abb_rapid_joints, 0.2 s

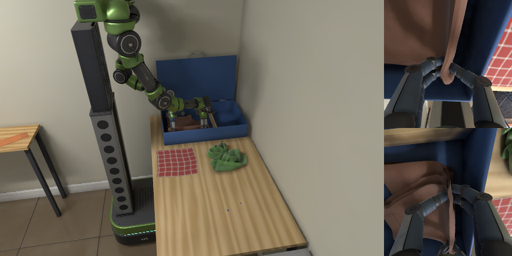R joints -26 18 55 40 -60 99, 500 51 872, 0 -2 -100, 0 -100 2, 2, tips 0 -7 141, 12 12 145, -12 12 145. L joints -22 -20 95 43 -65 97, 296 58 872, 0 -2 -100, -1 -100 2, 2, tips 0 8 142, 12 -11 146, -12 -10 145. Torso joints 839. Base. Camera 188 -1441 1963, 13 80 -59, 99 -16 -1
T_ROB_R: MoveAbsJ [-26.2,17.8,54.7,40.3,-59.9,99.4], vmax, fine, tool0;
T_ROB_R: g_MoveTo 1.6;
T_ROB_R: Set_thumb [0.0,-6.7,140.9];
T_ROB_R: Set_index [11.5,11.7,145.4];
T_ROB_R: Set_middle [-11.5,12.2,145.4];
T_ROB_L: MoveAbsJ [-22.2,-19.6,95.2,42.6,-64.7,96.7], vmax, fine, tool0;
T_ROB_L: g_MoveTo 1.5;
T_ROB_L: Set_thumb [0.0,8.3,141.7];
T_ROB_L: Set_index [11.5,-10.7,145.6];
T_ROB_L: Set_middle [-11.5,-9.9,145.2];
Set_torso [839.5];
Set_base [0.0,0.0,0.0];

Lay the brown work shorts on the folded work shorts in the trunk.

T_ROB_R: MoveAbsJ [-27.0,19.9,49.1,39.8,-56.8,98.2], vmax, fine, tool0;
T_ROB_R: g_MoveTo 0.0;
T_ROB_R: Set_thumb [0.0,8.6,132.6];
T_ROB_R: Set_index [11.5,-4.9,137.6];
T_ROB_R: Set_middle [-11.5,-3.8,137.6];
T_ROB_L: MoveAbsJ [-20.7,-19.1,91.9,45.3,-63.5,92.5], vmax, fine, tool0;
T_ROB_L: g_MoveTo 0.0;
T_ROB_L: Set_thumb [0.0,-8.5,133.2];
T_ROB_L: Set_index [11.5,6.7,137.4];
T_ROB_L: Set_middle [-11.5,6.6,137.3];
